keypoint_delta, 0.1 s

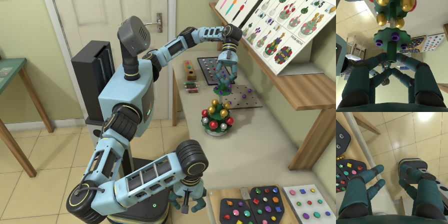R 56 664 339, 0 100 0, -98 0 19, 32, tips 19 -24 131, 19 24 131, -19 23 131, -19 -24 131. L 240 531 806, -18 69 -70, 97 0 -25, 13, tips 19 14 130, 19 -16 131, -19 -5 127, -19 5 127. Base. Camera 1601, 0 65 76, 100 0 0

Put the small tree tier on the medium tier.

R500500500495500501504500499t500501500i500500500m500500500r500500500 L505505495478504509504503503t500474486i499542471m500528479r500471478 B500500500
